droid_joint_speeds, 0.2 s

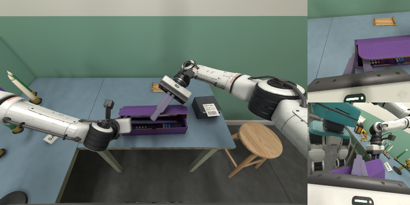R joints 74 13 -96 43 -29 100 50, 410 -1 955, -72 60 -34, 53 80 28, 0. L joints 86 36 -124 127 20 -76 119, 464 147 860, 68 0 -74, 7 -100 5, 22. Torso joints 398. Base. Head 0 50. Camera 146 0 1362, 64 0 -77, 0 -100 0

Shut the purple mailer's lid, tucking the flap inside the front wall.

[0.00, 0.00, 0.00, 0.01, 0.00, -0.01, 0.01, 1.00, 0.09, 0.13, 0.03, 0.30, 0.05, -0.17, -0.02, 0.83, 0.000, 0.000, 0.000, 0.00, 0.00, 0.00]
